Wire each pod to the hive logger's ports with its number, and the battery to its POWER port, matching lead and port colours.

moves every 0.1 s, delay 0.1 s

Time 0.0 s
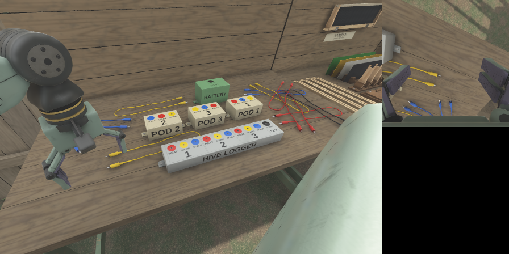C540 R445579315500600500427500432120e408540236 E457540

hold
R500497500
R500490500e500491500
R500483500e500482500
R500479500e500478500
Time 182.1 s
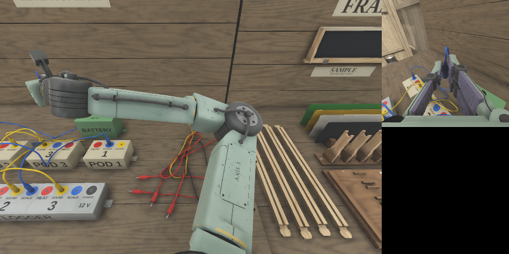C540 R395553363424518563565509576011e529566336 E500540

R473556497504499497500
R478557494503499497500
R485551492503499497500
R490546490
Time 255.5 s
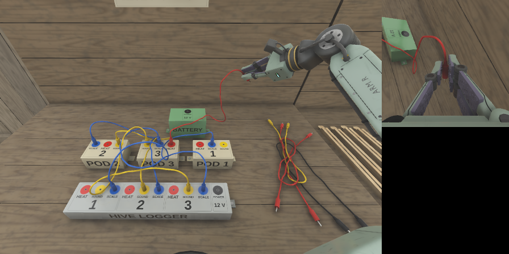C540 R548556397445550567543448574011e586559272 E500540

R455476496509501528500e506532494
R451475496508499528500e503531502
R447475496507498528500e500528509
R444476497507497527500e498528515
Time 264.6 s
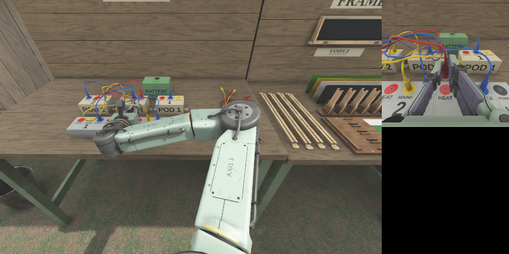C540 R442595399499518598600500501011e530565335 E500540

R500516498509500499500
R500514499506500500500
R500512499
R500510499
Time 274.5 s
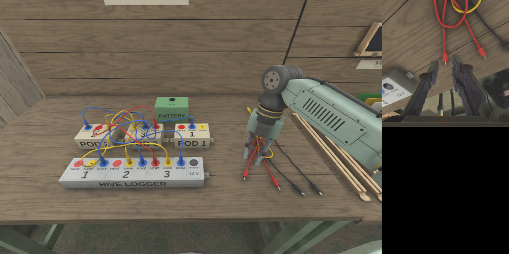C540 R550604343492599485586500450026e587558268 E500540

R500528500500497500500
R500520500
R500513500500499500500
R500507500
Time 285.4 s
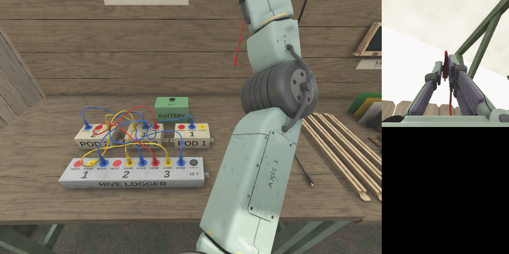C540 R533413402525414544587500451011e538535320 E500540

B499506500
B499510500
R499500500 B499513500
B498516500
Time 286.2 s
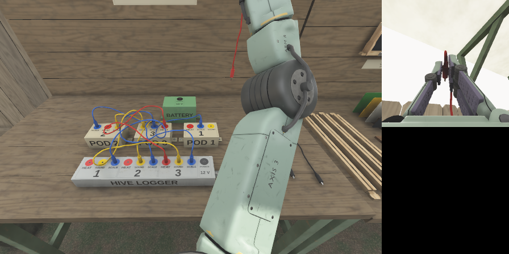C540 R533413402525414544587500451011e538535320 E500540

B497529500
B497532500
B496533501
B496534501
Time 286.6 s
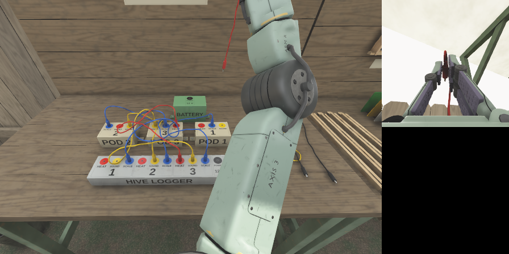C540 R533413402525414544587500451011e538535320 E500540

B495537500
B495539500
B495541500
B496541500
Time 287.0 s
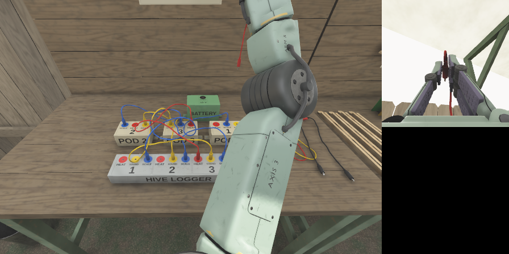C540 R533413402525414544587500451011e538535320 E500540

B496542500
B495544500
B495545500
B494546500
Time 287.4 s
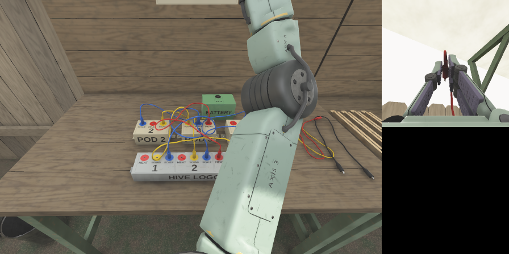C540 R533413402525414544587500451011e538535320 E500540

B494546500
B495545501
B495546501
B495546500
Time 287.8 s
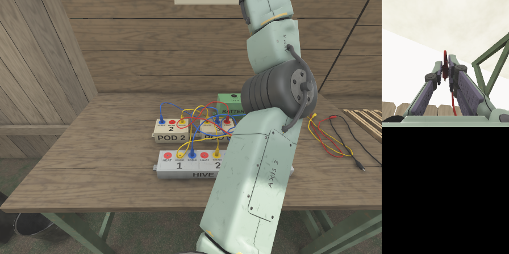C540 R533413402525414544587500451011e538535321 E500540

B495546500
B495545500
B495544500
B495543500
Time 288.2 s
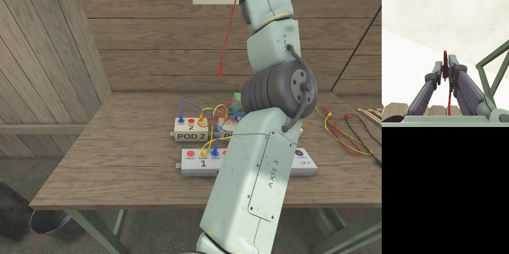C540 R533413402525414544587500451011e538535320 E500540

B495542500
B495540500
B495539500
B496537500
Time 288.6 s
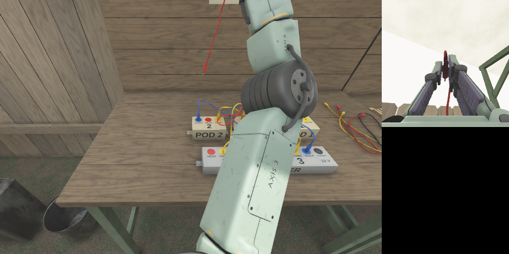C540 R533413402525414544587500451011e538535320 E500540

B496537501
B496535501
B496532500
B497529500
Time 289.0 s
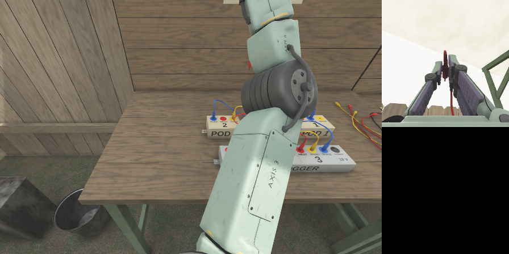C540 R532413402525414544587500451011e538535320 E500540

B497527500
B497525500
B497522500
B498519500
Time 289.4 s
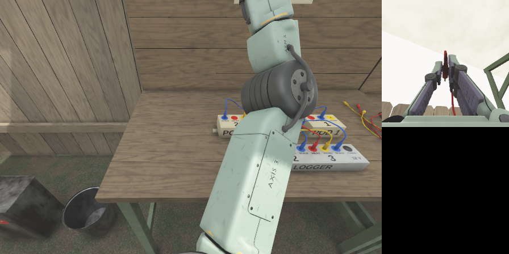C540 R532413402525414544587500451011e538535320 E500540

B498516500
B499513500
B499511500
B499508500
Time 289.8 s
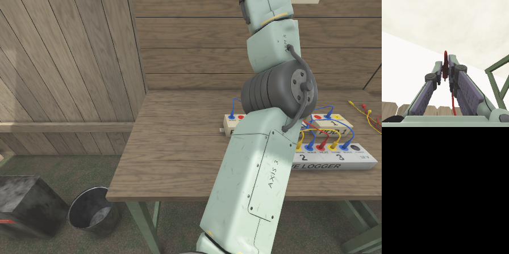C540 R532413402525414544587500451011e538535320 E500540

B499504500
hold
hold
hold
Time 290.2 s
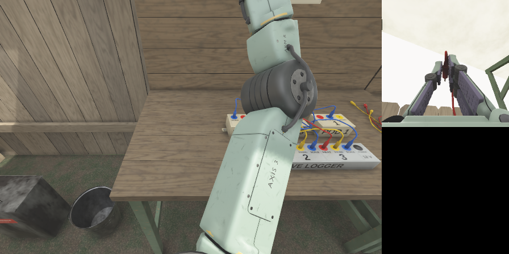C540 R532413402525414544587500451011e538535320 E500540

hold
hold
hold
hold
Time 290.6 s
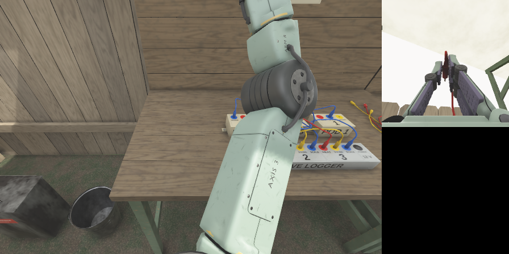C540 R533413402525414544587500451011e538535320 E500540

hold
hold
hold
hold
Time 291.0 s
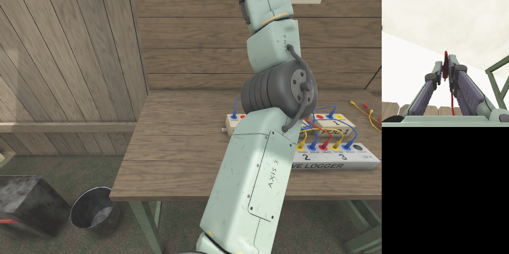C540 R533413402525414544587500451011e538535320 E500540

hold
hold
hold
R499501502
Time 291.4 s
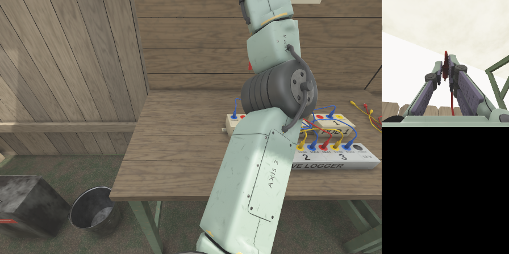C540 R533413402525414544587500451011e538535320 E500540

R494505514497500501500
R491511528495500503500
R499522535492500505500
R511534537491500505500
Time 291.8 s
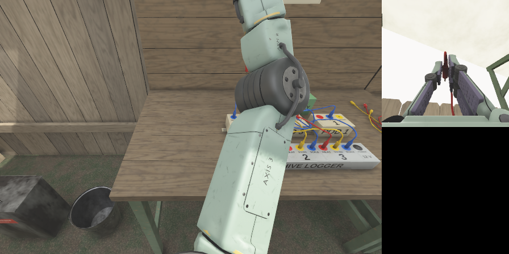C540 R531415408526416547587500451011e534535322 E500540

R519541536492500505500
R517543535493500504500
R511543533494500503500
R509546533495500502500
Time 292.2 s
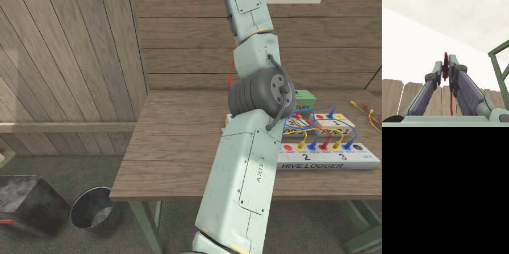C540 R536431423532424556587500451011e534541326 E500540

R506546531497500502500
R505547530497500502500
R503543525
R502538520499500501500
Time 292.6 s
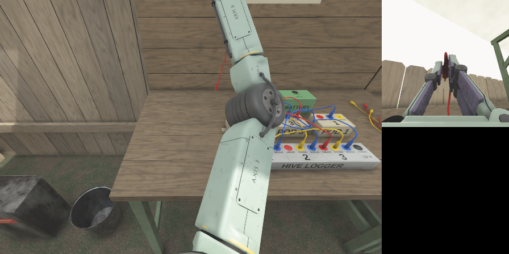C540 R539451437534428561587500451011e534551330 E500540

R500531511
R500525504
R501514501
hold
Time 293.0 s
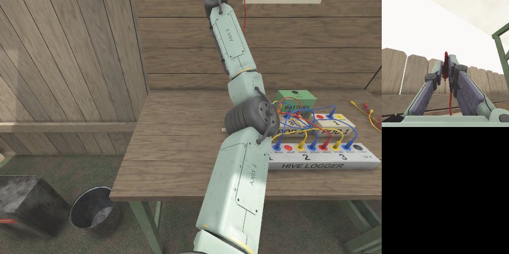C540 R540466442535429561587500451011e536560332 E500540

hold
hold
hold
R501512498
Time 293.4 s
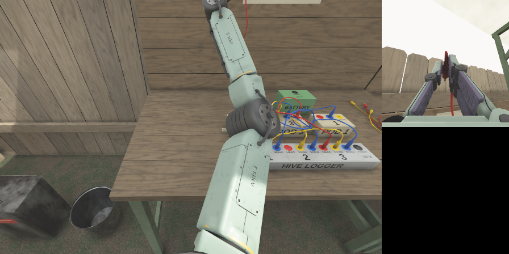C540 R540467442535429561587500451011e536560332 E500540

R502525495499500500500
R505537489496499501500
R507541482493497501500
R510539477490496502500
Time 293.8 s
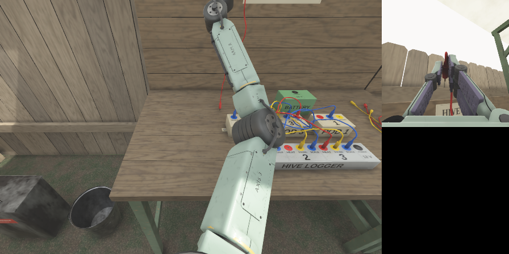C540 R540476440535431564587500451011e543569330 E500540

R511533475487496503500
R510530473485496503500
R509529471485496503500
R510532470483495504500
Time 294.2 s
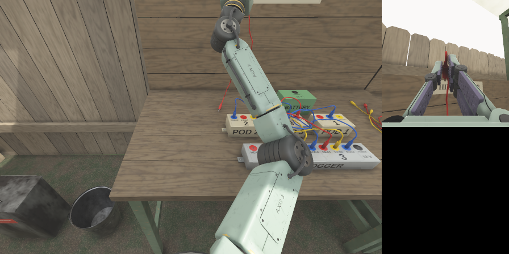C540 R545491429533445576590495457011e559579319 E500540

R510532469483494505500
R510535466482494506500
R509539464481493506500e531498456
R509544465480493506500e528500455
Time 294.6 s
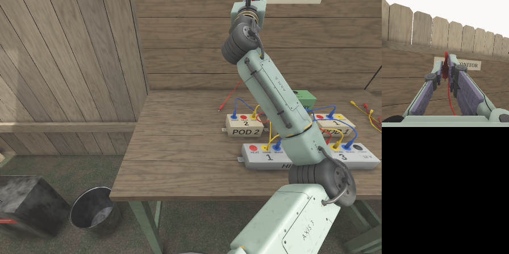C540 R549505415530467590594492466011e573582304 E500540

R509546466480494506500
R507549468481494507500
R506551469482495507500
R506552473484496506500
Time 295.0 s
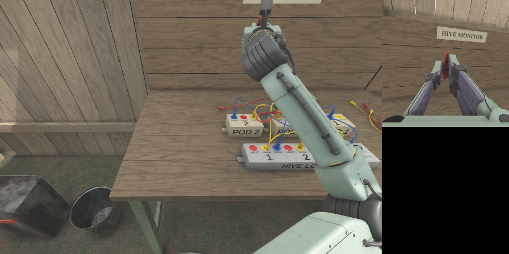C540 R552525400522496597597492478011e583584286 E500540

R505555476486496506500
R504556480491497505500
R503558484495499503500
R503558489499500502500
